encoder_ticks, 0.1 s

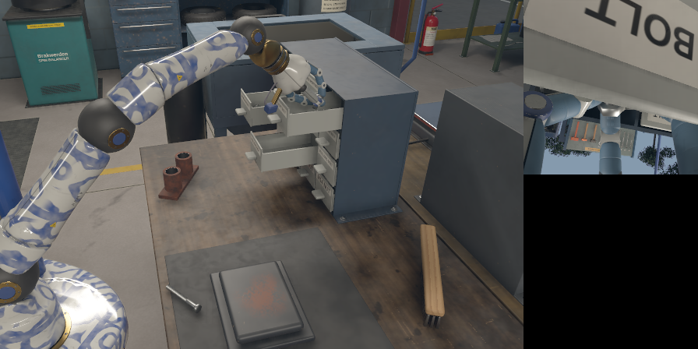R joints -44 36 19 42 -19 56 -65, 513 557 305, 49 55 -68, -60 78 20, 12, tips 0 -14 145, 13 7 145, -12 6 146. Torso joints 524. Camera 706 -448 729, -27 81 -53, 95 31 0
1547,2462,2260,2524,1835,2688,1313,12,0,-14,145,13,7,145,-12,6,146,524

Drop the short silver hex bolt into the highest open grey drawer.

1547,2462,2260,2524,1835,2688,1313,9,0,-14,145,13,7,145,-11,6,145,524
